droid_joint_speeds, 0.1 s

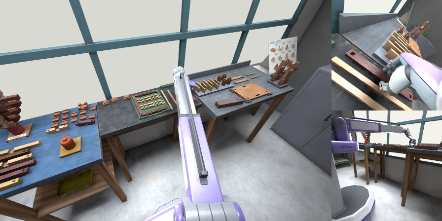R joints 22 93 300 -35 -80 70, 789 -402 842, 0 0 -100, 0 -100 0, 29, tips 15 26 122, 24 70 123, 6 69 123, -9 31 78, -18 32 70. Torso joints 502. Base. Camera 32 136 1487, 67 -30 -68, -41 -91 0

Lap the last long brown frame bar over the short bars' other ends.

[0.00, 0.00, 0.000, 0.00, 0.00, 0.00, 0.69, 0.000, 0.000, 0.000, 0.000, 0.000, 0.000, 0.000, 0.000, 0.000, 0.000, 0.000, 0.000, 0.000, 0.000, 0.000, 0.000, 0.000, 0.000, 0.00]
